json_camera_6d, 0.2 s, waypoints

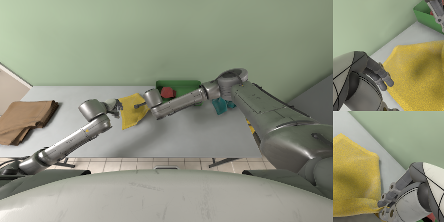R -108 -34 746, 0 54 84, -26 -81 53, 0, tips 17 39 135, 27 54 136, 7 57 136, -11 51 132. L -297 10 698, 0 52 85, 1 85 -52, 42, tips 14 -22 134, 25 -80 136, 7 -80 135, -12 -80 131. Base. Head 0 57. Camera 1494, 0 -54 -84
{"right": {"position": [-0.108, -0.034, 0.746], "rotation": [-0.965, 0.222, -0.141, -0.263, -0.809, 0.525], "gripper": 0.000, "thumb": [0.017, 0.039, 0.135], "index": [0.027, 0.054, 0.136], "middle": [0.007, 0.057, 0.136], "ring": [-0.011, 0.051, 0.132]}, "left": {"position": [-0.297, 0.010, 0.698], "rotation": [1.000, -0.010, 0.008, 0.013, 0.852, -0.523], "gripper": 0.042, "thumb": [0.014, -0.022, 0.134], "index": [0.025, -0.080, 0.136], "middle": [0.007, -0.080, 0.135], "ring": [-0.012, -0.080, 0.131]}, "base": [0.000, 0.000, 0.000], "head": [0.001, 0.999]}

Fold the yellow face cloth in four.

{"right": {"position": [-0.108, -0.034, 0.746], "rotation": [-0.965, 0.222, -0.141, -0.263, -0.809, 0.525], "gripper": 0.000, "thumb": [0.020, 0.063, 0.126], "index": [0.021, 0.041, 0.130], "middle": [0.006, 0.050, 0.132], "ring": [-0.011, 0.051, 0.132]}, "left": {"position": [-0.289, 0.036, 0.707], "rotation": [0.996, -0.073, 0.047, 0.086, 0.853, -0.514], "gripper": 0.042, "thumb": [0.013, -0.022, 0.134], "index": [0.025, -0.080, 0.135], "middle": [0.007, -0.080, 0.135], "ring": [-0.012, -0.080, 0.131]}, "base": [0.000, 0.000, 0.000], "head": [0.002, 0.998]}
